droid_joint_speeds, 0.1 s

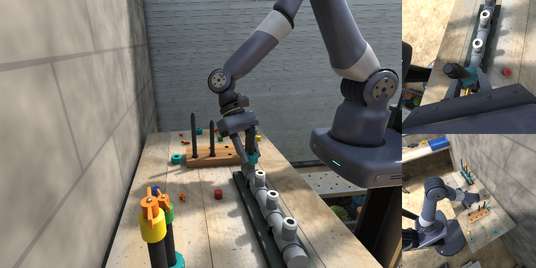R joints 1 43 90 32 68 43, 451 102 96, -27 49 -83, 88 48 0, 37. Torso joints 514. Base. Camera 628 636 401, -7 -92 -39, -99 10 -4

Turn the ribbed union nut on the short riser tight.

[0.11, -0.33, 0.65, 0.66, -0.87, 0.69, 0.74, 0.000, 0.000, 0.000, 0.00]
